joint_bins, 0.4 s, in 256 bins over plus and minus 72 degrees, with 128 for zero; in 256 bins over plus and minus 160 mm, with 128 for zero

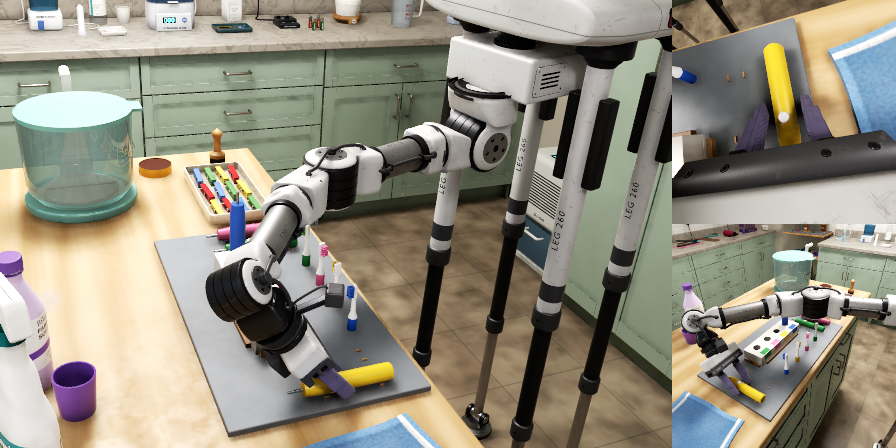R joints 5 90 -91 45 -55 110 -118, 764 250 28, -61 18 -77, 28 96 1, 41. Torso joints 576. Camera 1312 873 692, -57 -68 -45, -78 62 6

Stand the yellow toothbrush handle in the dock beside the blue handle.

128 128 128 127 128 128 127 2 128
